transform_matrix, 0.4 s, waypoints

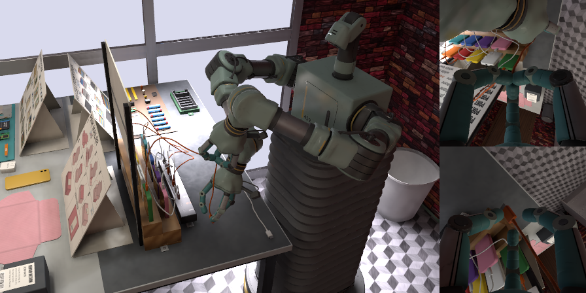R 565 118 184, 46 6 -89, 88 10 46, 30, tips 0 -23 147, 20 12 146, -20 12 147. L 565 125 389, 10 -43 -90, -25 86 -44, 0, tips 0 7 134, 7 -4 134, -7 -4 134. Base. Camera 1034 944 1116, -41 -70 -59, -87 49 3
right matrix: -0.114 0.883 0.455 0.565 0.993 0.098 0.059 0.118 0.008 0.459 -0.888 0.184; gripper: 0.030; thumb: 0.000 -0.023 0.147; index: 0.020 0.012 0.146; middle: -0.020 0.012 0.147
left matrix: -0.963 -0.249 0.100 0.565 -0.268 0.863 -0.428 0.125 0.021 -0.439 -0.898 0.389; gripper: 0.000; thumb: 0.000 0.007 0.134; index: 0.007 -0.004 0.134; middle: -0.007 -0.004 0.134
base: 0.000 0.000 0.000

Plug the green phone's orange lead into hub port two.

right matrix: -0.113 0.878 0.464 0.571 0.993 0.094 0.064 0.115 0.013 0.469 -0.883 0.185; gripper: 0.031; index: 0.020 0.012 0.147
left matrix: -0.963 -0.250 0.100 0.565 -0.268 0.863 -0.428 0.126 0.021 -0.439 -0.898 0.389; thumb: 0.000 0.001 0.129; index: -0.001 0.001 0.127; middle: 0.002 0.001 0.128
